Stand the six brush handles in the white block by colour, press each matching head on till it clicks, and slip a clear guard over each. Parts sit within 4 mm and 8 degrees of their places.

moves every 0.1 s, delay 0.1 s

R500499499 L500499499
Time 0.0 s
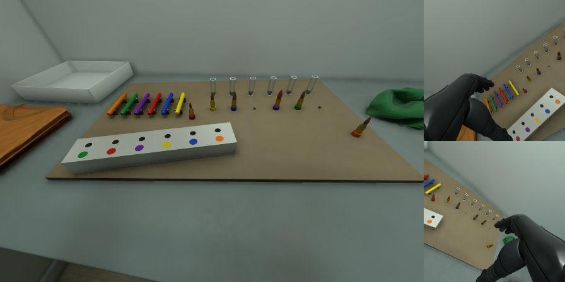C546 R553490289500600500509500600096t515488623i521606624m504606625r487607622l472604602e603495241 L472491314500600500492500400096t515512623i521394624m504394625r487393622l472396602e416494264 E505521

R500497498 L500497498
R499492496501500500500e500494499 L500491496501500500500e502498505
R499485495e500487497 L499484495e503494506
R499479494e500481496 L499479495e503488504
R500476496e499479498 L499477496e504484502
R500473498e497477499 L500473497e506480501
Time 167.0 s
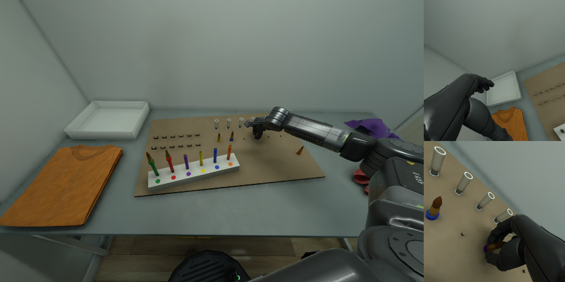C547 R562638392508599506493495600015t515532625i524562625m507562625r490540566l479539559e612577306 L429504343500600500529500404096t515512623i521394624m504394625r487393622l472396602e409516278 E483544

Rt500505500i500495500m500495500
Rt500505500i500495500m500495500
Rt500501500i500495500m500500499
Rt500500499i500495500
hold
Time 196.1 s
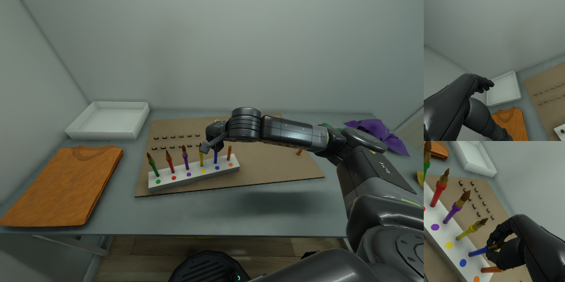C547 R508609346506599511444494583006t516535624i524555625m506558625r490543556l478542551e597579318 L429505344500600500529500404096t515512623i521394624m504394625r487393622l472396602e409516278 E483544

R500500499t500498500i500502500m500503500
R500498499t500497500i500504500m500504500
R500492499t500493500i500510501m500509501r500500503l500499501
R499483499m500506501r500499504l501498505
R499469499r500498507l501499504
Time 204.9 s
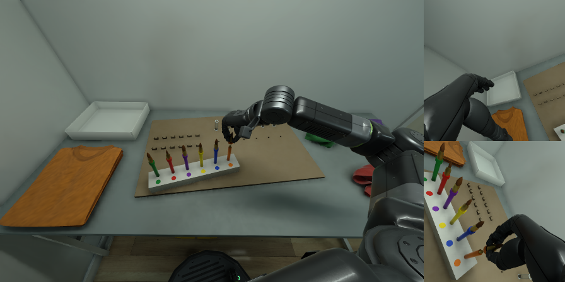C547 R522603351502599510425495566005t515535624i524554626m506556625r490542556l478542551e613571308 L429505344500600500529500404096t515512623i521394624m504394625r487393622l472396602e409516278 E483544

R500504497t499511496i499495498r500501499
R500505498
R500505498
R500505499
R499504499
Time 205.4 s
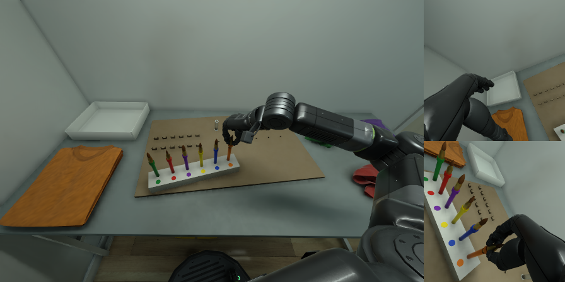C547 R522606351499600510425493566005t514535624i524553625m506556625r490543556l478542551e615572306 L429505344500600500529500404096t515512623i521394624m504394625r487393622l472396602e409516278 E483544

R500505498
R500506498
R500507497500500500500
R500509498
R501510498
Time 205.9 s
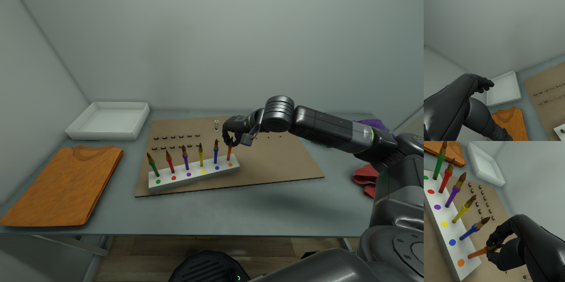C547 R522607351498599511425492566005t514535624i524553625m506556625r490543556l478542551e615572306 L429505344500600500529500404096t515512623i521394624m504394625r487393622l472396602e409516278 E483544

R502511498
R502513497
R501514497
R501513497
R501515497t503510497i499495498
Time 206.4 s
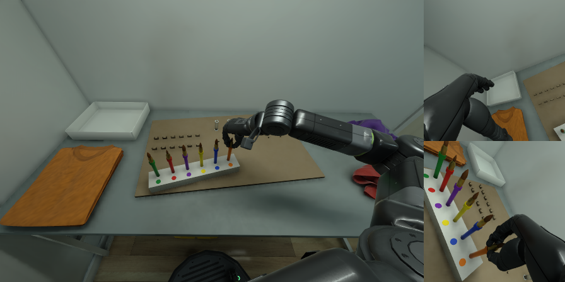C547 R522609351498599512425491566004t513535624i524553625m506556624r490543556l478542551e616573305 L429505344500600500529500404096t515512623i521394624m504394625r487393622l472396602e409516278 E483544

R502517497
R502519496
R503521496
R500499500498500499500
R500499500
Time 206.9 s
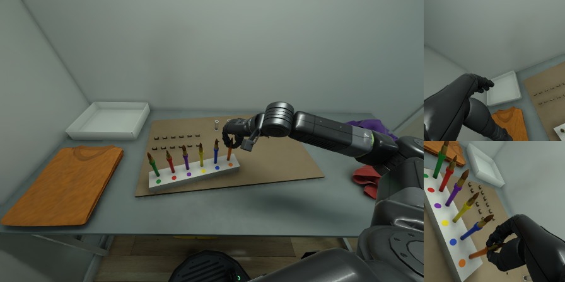C547 R522610351497599513425489566005t513534624i524552625m506556623r490543556l478542551e616573305 L429505344500600500529500404096t515512623i521394624m504394625r487393622l472396602e409517279 E483544

hold
hold
hold
hold
Rt500512497m500497499
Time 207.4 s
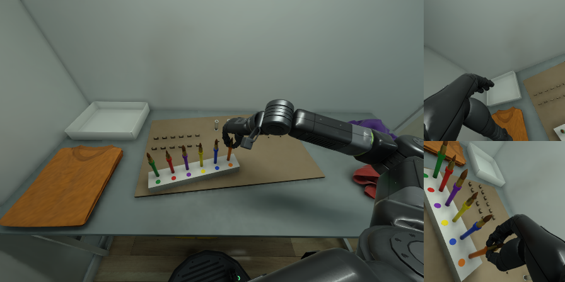C547 R522609351498599512425491566005t515534624i524552625m506555624r490543556l478542551e616573305 L429505344500600500529500404096t515512623i521394624m504394625r487393622l472396602e409516278 E483544

hold
R500500498499500500500t500506498i499497499m500498499
R500500498498500499500t500500499i500499500m500499500
R500499498t500499500i500501500m500501500
Rt500498500i500502500
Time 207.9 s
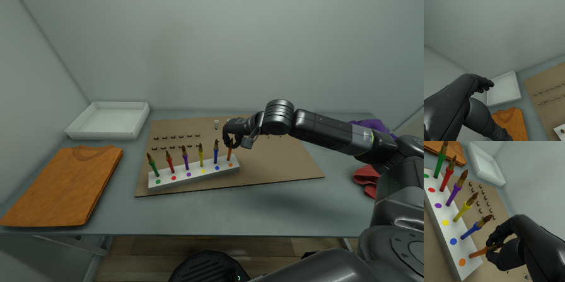C547 R522609350498599511425492566006t515533624i524553625m506555624r490543556l478542551e616573305 L429505344500600500529500404096t515512623i521394624m504394625r487393622l472396602e409516278 E483544

R500499498500500500500t500498500i500503500m500503500
Rt500497500i500503500m500503501
R499496499t500493500i501512500m500511501r500499502l500499501
R499489499t500493500i500514499m500514501r500498506l500498505
R499478500t500496500i499511500m500510501r500499504l500498504
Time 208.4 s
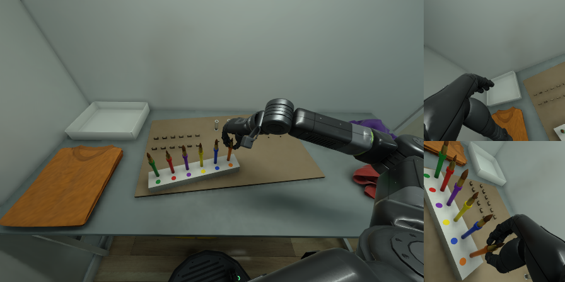C547 R523609350499600510425492566016t515529624i525558625m506560624r490543556l478542551e615573305 L429505344500600500529500404096t515512623i521394624m504394625r487393622l472396602e409516278 E483544

R500464500i499504500m500503501r500497504l500500504
R504454503500503500500r500499505l501499504
R510448510500508500500l501499504
R519454519499512500500
R529465528498514500500r500500502
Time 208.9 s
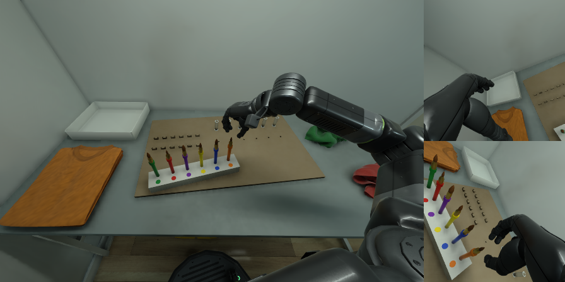C547 R524592352499599510428492569029t515525624i524569625m506569625r490540564l479539558e614568308 L429505344500600500529500404096t515512623i521394624m504394625r487393622l472396602e409516278 E483544

R536480534498515501500r500500501l500500501
R540492538498515501500
R542502540499516500500e508496492
R541508539499516500500
R540512538499516500500
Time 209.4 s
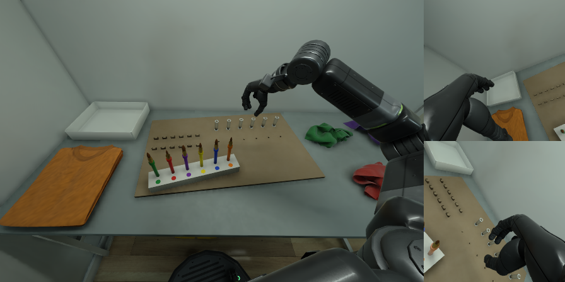C547 R542583370500600507449494586029t515525624i524569625m506569625r490540566l479539560e616564306 L429505344500600500529500404096t515512623i521394624m504394625r487393622l472396602e409516278 E483544

R539515537499516500500
R539518537499516500500
R539520536499515500500
R538521536499515500500
R537522535499516500500
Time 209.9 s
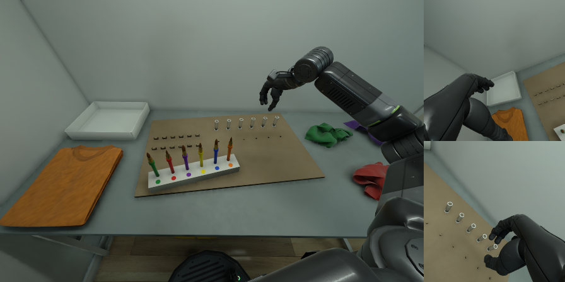C547 R563591389500600503474497596029t515525624i524569625m506569625r490540566l479539560e616565305 L429505343500600500529500404096t515512623i521394624m504394625r487393622l472396602e409516278 E483544

R537523536499516500500
R536526535499516500500
R535528534499516499500e484505514
R534532532499516499500
R530534528500514500500
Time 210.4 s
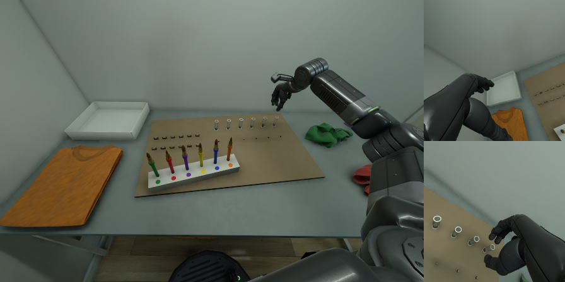C547 R582604407500600500501500600029t515525624i524569625m506569625r490540566l479539560e610569311 L429505343500600500529500404096t515512623i521394624m504394625r487393622l472396602e409516278 E483544

R524539523500512500500
R517536516500509500500
R508528508
R503516502501502499500
R499506499
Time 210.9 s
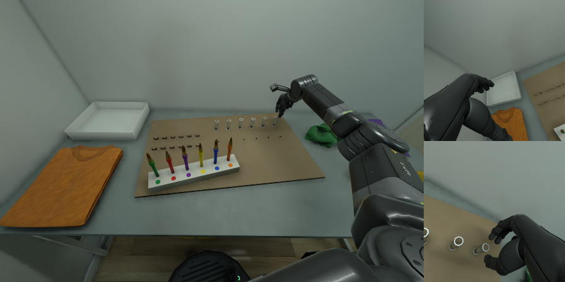C547 R593622417500600498519502598029t515525624i524569625m506569625r490540566l479539560e602574316 L429505343500600500529500404096t515512623i521394624m504394625r487393622l472396602e409516277 E483544

hold
hold
R499498499
hold
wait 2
R499497499
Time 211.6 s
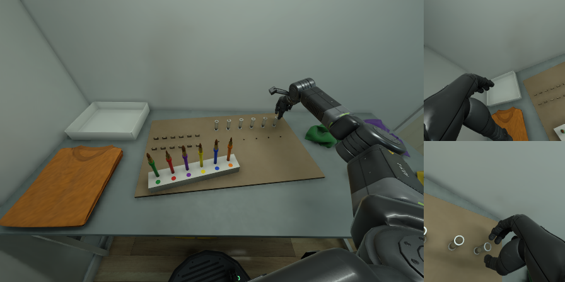C547 R593624418501600499520501598029t515525624i524569625m506569625r490540566l479539560e602575316 L429505343500600500529500404096t515512623i521394624m504394625r487393622l472396602e409516278 E483544

hold
hold
hold
R499502500
R499506500501500501500
R499512500
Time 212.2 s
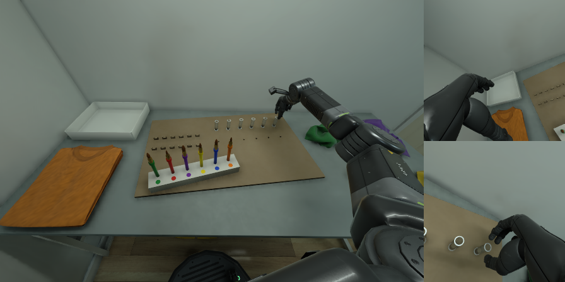C547 R593625418501600499520501598029t515525624i524569625m506569625r490540566l479539560e601575316 L429505343500600500529500404096t515512623i521394624m504394625r487393622l472396602e409516278 E483544

R499514500
R499514500
R499510499
hold
hold
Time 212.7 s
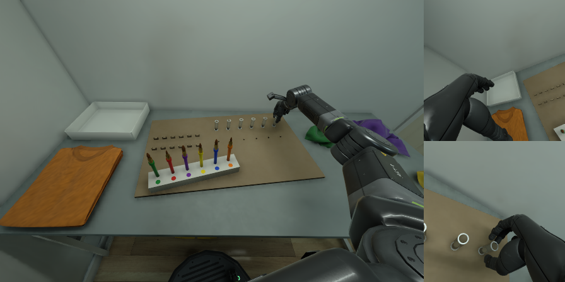C547 R593631418500600499520501598029t515525624i524569625m506569625r490540566l479539560e600578317 L429505343500600500529500404096t515512623i521394624m504394625r487393622l472396602e409516278 E483544

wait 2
R499499499t500502500i500499500m500497500
R499500499t500504500i500496500m500495500
Rt500504500m500495500
Rt500504500i500496500m500495500
Rt500504500i500496500m500495500
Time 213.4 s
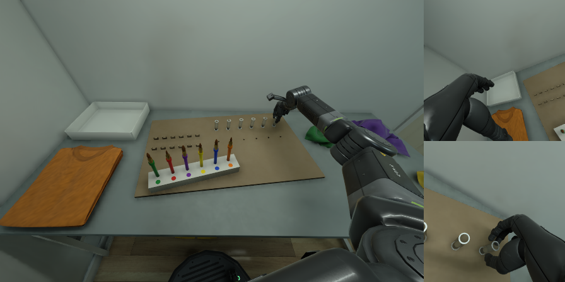C547 R593632418500600500520501598022t515528624i524565625m506564625r490540566l479539560e600578317 L429505343500600500529500404096t515512623i521394624m504394625r487393622l472396602e409516278 E483544

Ri500496500m500495500
Rt500503500i500496500m500495499
Rt500504500i500496500m500499499
Rt500499500i500496500
R500497499i500498500
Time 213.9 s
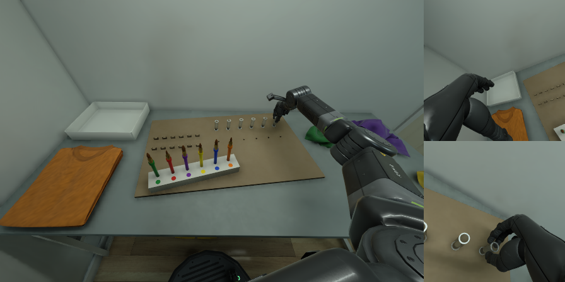C547 R593632418500600500520500598014t515531624i524560625m506559625r490540566l479539560e600578317 L429505343500600500529500404096t515512623i521394624m504394625r487393622l472396602e409516278 E483544

R500491499t500505498i499499499m500497499
R499483498t501511497i499498499m500495499r500500497l501500498
R497473497t501507499i499500500m500497500
R495466494500499500500t500506499i500498499m500497499r500500497l501500497
R486462485500495500500t500506499i499496499m500496498r500500497l500500497e516486492
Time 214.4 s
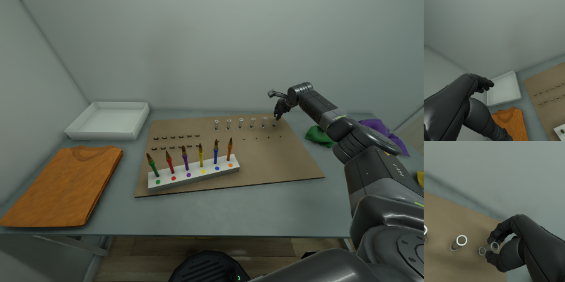C547 R592627418500600500520501598012t515533624i524560625m506559626r490540564l479539558e601576316 L429505343500600499529500404096t515512623i521394624m504394625r487393622l472396602e409516277 E483544

R476462476500492500500t500507498m500495498r500500497
R468465468500489500500t500508498m500495498r500500497l500500498
R464468465500487500500t500510498r500500497l501501498
R463472463499487500500t500511497i500495498m500494497l501501498
R461475462499487501500r500501498l500501498
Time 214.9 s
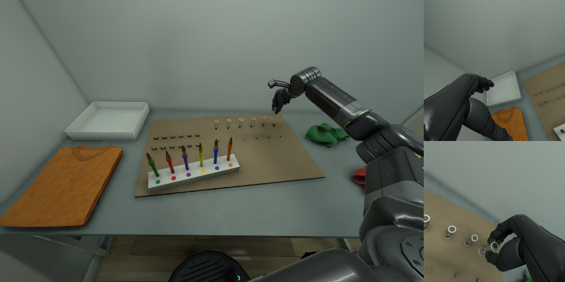C547 R581609407500600500505500600012t515532624i523559625m506559625r490540560l479539554e610570310 L429505343500600500529500404096t515512623i521394624m504394625r487393622l472396602e409516278 E483544

R460477462499486501500i499495498l500501498
R460478462499486500500r499501498
R460479461500487500500
R460480461500487500500e504493497
R460481461499487501500r500502499l500501499e502493499
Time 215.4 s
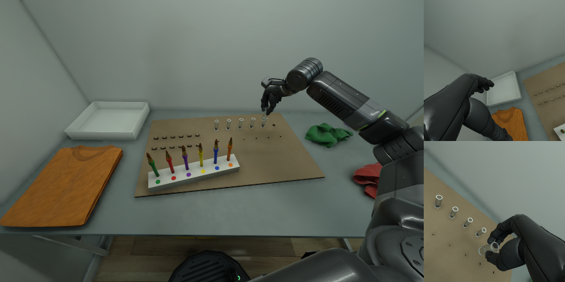C547 R561598388500600500483500598011t515533624i523559625m506559625r490541557l479541552e615568306 L429505343500600499529499404096t515512623i521394624m504394625r487393622l472396602e409516278 E483544

R459480461499486501500
R459481460499486500500
R459482461500487500500
R458482460500487500500
R459483461500487500500
